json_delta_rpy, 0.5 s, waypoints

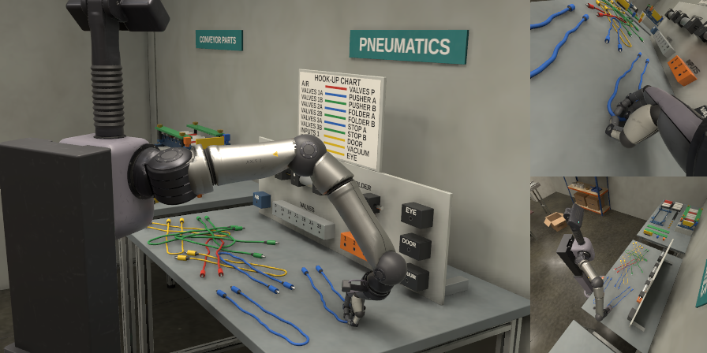R 287 -475 847, -14 17 -98, 76 65 0, 0, tips 15 29 90, 16 44 92, 5 36 61, -8 34 54. Base. Camera -916 -951 1488, 84 49 -23, 50 -86 1

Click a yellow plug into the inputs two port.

{"arm": {"position": {"x": 0.1, "y": 0.3, "z": -1.0}, "thumb": {"thumb_x": 3.8, "thumb_y": 24.7, "thumb_z": -16.9}, "index": {"index_x": 5.6, "index_y": -21.7, "index_z": -19.8}, "middle": {"middle_x": 0.1, "middle_y": 0.1, "middle_z": -5.9}, "ring": {"ring_x": 0.0, "ring_y": 0.0, "ring_z": -3.2}}, "base": {"forward": -0.1, "left": 0.0, "turn_left": 0.0}}
